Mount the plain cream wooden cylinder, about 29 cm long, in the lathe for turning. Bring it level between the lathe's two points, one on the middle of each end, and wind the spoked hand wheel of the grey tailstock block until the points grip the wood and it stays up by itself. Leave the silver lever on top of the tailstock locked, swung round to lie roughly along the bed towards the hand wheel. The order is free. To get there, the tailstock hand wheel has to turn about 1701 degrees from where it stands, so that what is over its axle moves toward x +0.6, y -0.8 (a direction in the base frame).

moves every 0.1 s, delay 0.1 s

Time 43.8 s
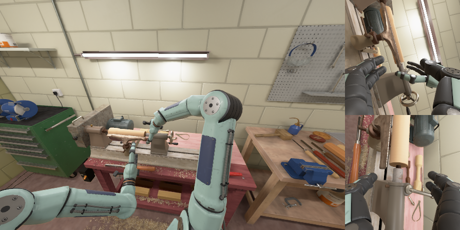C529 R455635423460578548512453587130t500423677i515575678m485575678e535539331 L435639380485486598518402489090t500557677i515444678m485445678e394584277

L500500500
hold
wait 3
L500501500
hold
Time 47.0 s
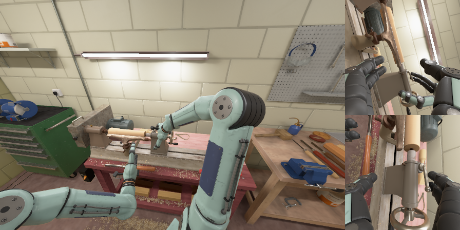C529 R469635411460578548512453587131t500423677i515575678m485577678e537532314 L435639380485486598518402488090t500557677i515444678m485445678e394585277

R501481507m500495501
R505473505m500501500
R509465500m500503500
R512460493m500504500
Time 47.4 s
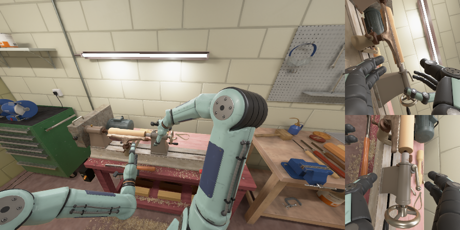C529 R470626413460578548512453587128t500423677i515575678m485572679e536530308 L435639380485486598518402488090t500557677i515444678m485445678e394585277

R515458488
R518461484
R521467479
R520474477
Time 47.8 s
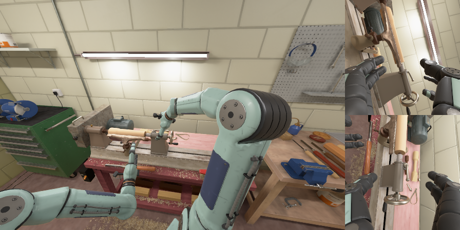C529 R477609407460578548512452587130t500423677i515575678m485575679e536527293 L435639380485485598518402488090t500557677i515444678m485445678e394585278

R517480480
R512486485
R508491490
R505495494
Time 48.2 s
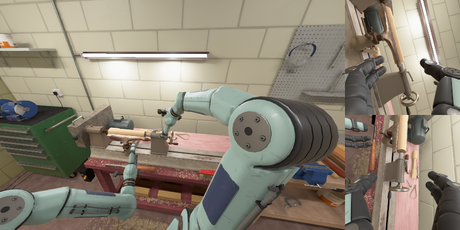C529 R484601400460578548513452587130t500423677i515575678m485575679e536526283 L435639380485485598518402488090t500557677i515444678m485445678e394585278

hold
hold
hold
hold
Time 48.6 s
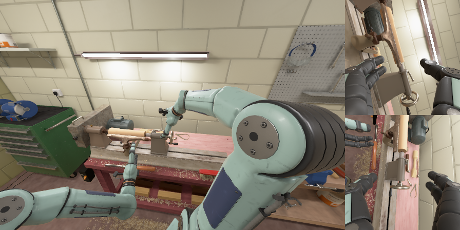C529 R484600399460578548512453587130t500423677i515575678m485575679e536526282 L435639380485486598518402488090t500557677i515444678m485445678e394585278

hold
R500501500
hold
hold
hold
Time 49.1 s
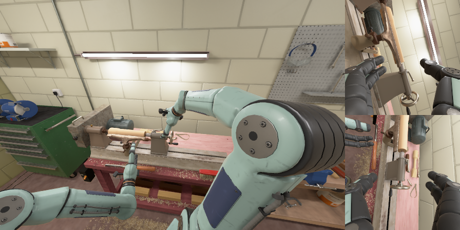C529 R484600399460578548512453587130t500423677i515575678m485575679e536526282 L435639380485486598518402488090t500557677i515444678m485445678e394585278

hold
hold
hold
hold
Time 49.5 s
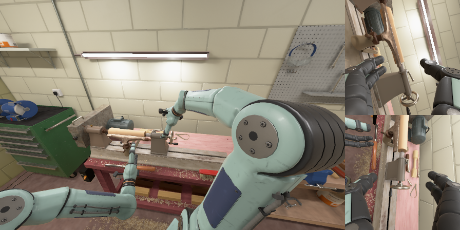C529 R484600399460578548512453587130t500423677i515575678m485575679e536526282 L435639380485486598518402488090t500557677i515444678m485445678e394585278

hold
hold
hold
hold
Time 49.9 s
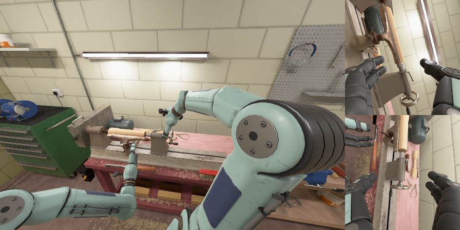C529 R484600399460578548512453587130t500423677i515575678m485575679e536526282 L435639380485486598518402488090t500557677i515444678m485445678e394585278

done
